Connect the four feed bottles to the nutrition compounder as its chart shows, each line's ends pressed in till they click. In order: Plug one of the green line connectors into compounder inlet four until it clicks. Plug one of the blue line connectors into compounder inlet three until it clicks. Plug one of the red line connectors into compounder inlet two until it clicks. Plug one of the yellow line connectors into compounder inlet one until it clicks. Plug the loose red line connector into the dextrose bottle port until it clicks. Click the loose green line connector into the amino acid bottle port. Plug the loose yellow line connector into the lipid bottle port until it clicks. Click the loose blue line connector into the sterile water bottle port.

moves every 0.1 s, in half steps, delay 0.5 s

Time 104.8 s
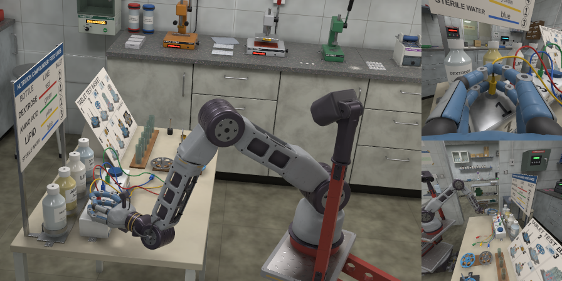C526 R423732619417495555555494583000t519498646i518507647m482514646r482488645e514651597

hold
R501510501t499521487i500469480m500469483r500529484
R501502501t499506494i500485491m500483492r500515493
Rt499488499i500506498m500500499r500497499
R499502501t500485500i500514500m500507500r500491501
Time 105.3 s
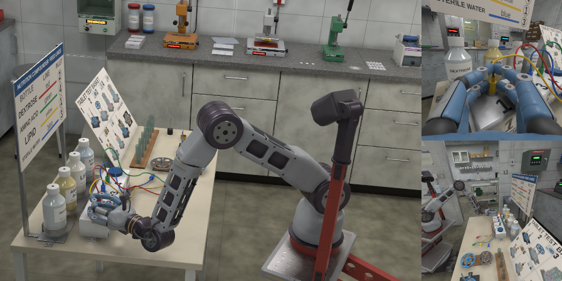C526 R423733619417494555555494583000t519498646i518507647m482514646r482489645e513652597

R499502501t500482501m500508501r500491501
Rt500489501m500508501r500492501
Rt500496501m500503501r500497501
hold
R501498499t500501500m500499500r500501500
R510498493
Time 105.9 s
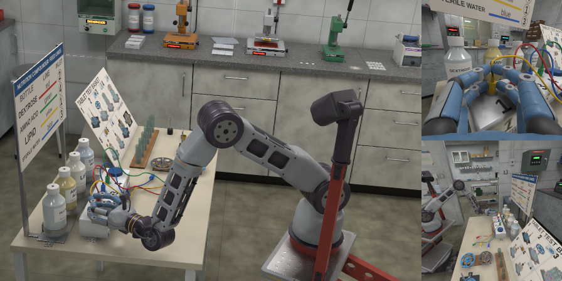C526 R423733619417495555555493583006t518489645i518511645m482516646r482485645e514652597

R522494485499502501500
R532488478490510507500
R539482474481520515500
R540478473471532522500
R539476477464540529500
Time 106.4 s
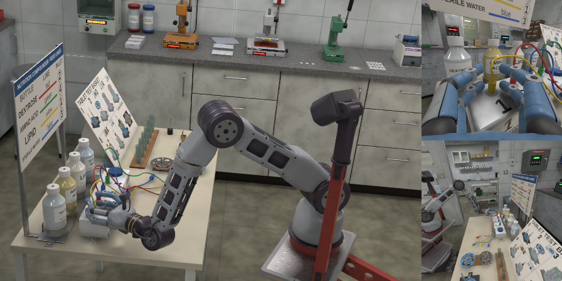C526 R423733619417495555555493583026t518479647i518521646m482522647r482478647e514652597

R536478486464544534500
R535484497466544540500
R534492507470544544500
R533496515475546546500
R532500525480546546500
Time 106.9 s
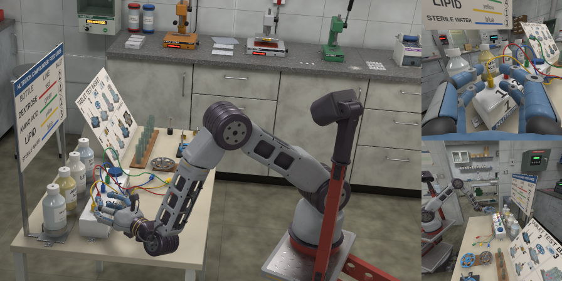C526 R433729613428496569568514572026t518479646i518521646m482521647r482479647e518649590

R530504532484546548500
R529508539486546549500
R527510540490546551500
R526508542493546551500
R526510542493544551500
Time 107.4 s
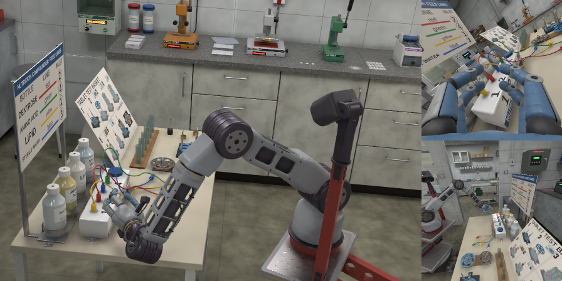C526 R444726615463498593575559532026t518479646i518521646m482521647r482479647e519653583

R526508542493544551500
R523510542493546551500
R521508543494546549500
R523506545494546549500
R521506543494546549500
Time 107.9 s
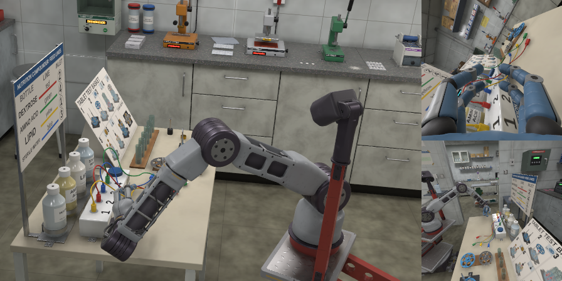C526 R452728626504501600545589497026t518479646i518521646m482521647r482479647e511661587

R521506543494546549500
R520506544496548548500
R518504546497550547500
R518504546497550547500
R520502547497550547500
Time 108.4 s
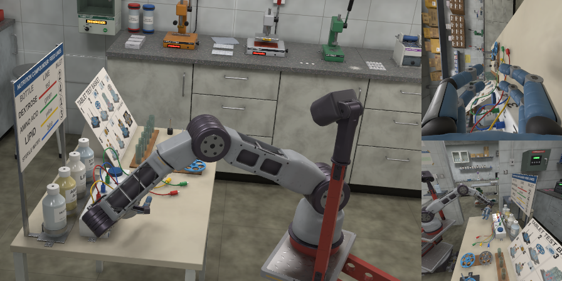C526 R460731637541517589495598483026t518479646i518521646m482521647r482479647e506663598

R520500547497550547500
R520502547497550547500
R521500549497550547500
R523500550497550547500
R521498552497548547500
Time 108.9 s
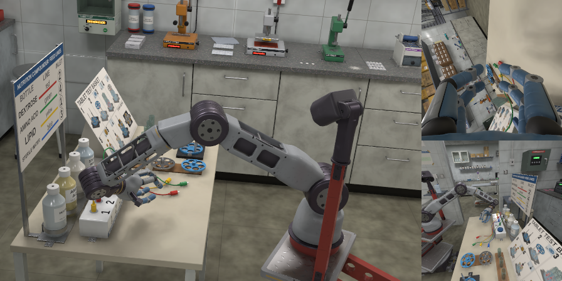C526 R466733648563544564448585493026t518479646i518521646m482521647r482479647e506659614

R521498552497548547500
R524496552497550547500
R525496550497550547500
R523502547497550547500
R520510542497550547500
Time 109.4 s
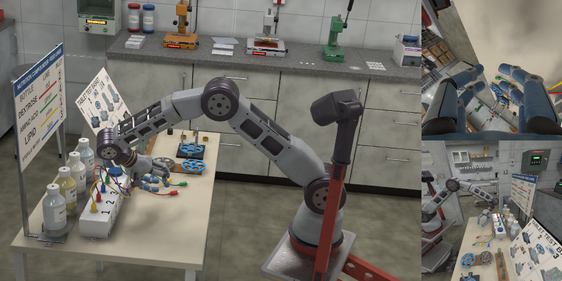C526 R471734660561572533421556524026t518479646i518521646m482521647r482479647e514646630

R513522529497548547500
R508534517497548547500
R504542510499542540500
R503540506498532530500
R501532501499516517500
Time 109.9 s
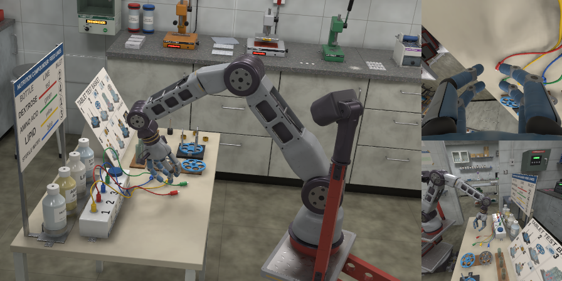C526 R476735672534594509424522561026t518479646i518521646m482521647r482479647e531631643

R500520500
R500510500500500503500
hold
R500500500500500500500
hold
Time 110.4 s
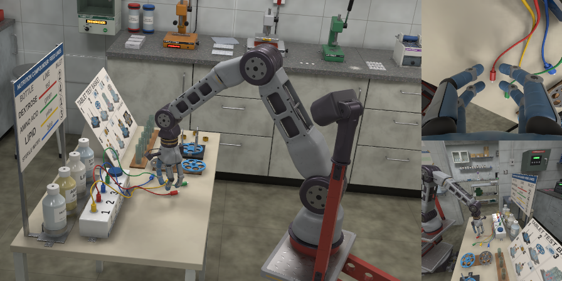C526 R477745676502600500447501585026t518479646i518521646m482521647r482479647e543623647

hold
hold
R499514501500506500500
R498528504500512500500
R498534504500510500500
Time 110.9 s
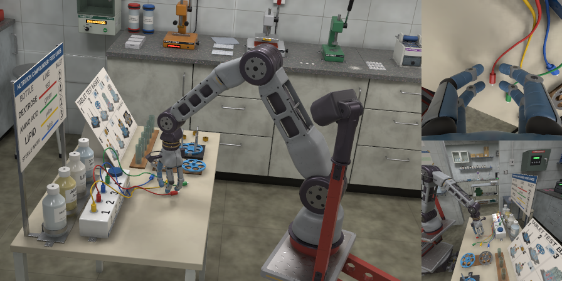C526 R477747676500600500448500585026t518479646i518521646m482521647r482479647e543623648

R499528501t500501500i500499500m500498500r500502500
R500520500t500505500i500496500m500495500r500505500
R501514499m500495500
R500508500t500505500i500496500m500495500r500505500
Rt500505500i500496500m500495500r500505500
Ri500496500m500495500r500505500
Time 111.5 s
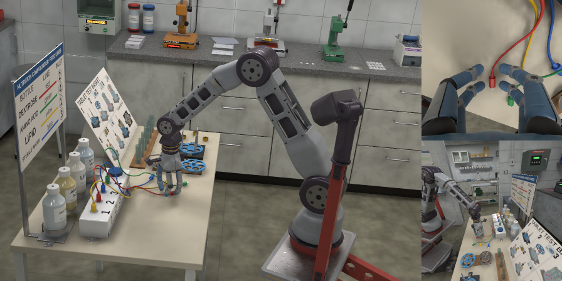C526 R476752676500600500453500588026t518479646i518521646m482521647r482479647e540626649

Rt500504500i500496500m500495500r500505500
Rt500505500i500496500m500500499r500499500
Ri500496500m500500499r500500499
Rt500505500i500496500
Rt500504500i500496500
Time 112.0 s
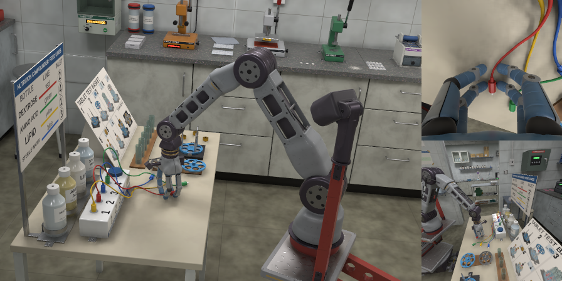C526 R476754676500600500453500588015t518485646i518516646m482516647r482485646e539627649

Rt500504500i500496500m500501500r500499500
Rt500505500i500495500
Rt500505500i500495500
Rt500506499i500494499
Ri500493499
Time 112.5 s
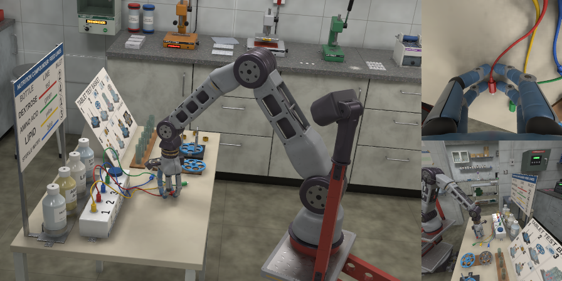C526 R476754676500600500453500588003t518492646i518511646m482515646r482485646e539627649

Rt500504498i500496498m500499500r500501500
Rt500513494i500483492m500486495r500514495
Rt500521488i500471483m500473487r500526487
Rt500526483i500463476m500467481r500532481
Rr500531482
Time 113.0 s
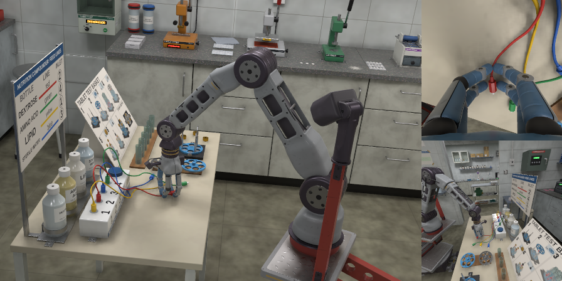C526 R476754676500600500453500588000t518495648i518510648m482517646r482484646e539627649

Rt500523485
Rr500530483
R501496499
R501486499
R500462500497500506500
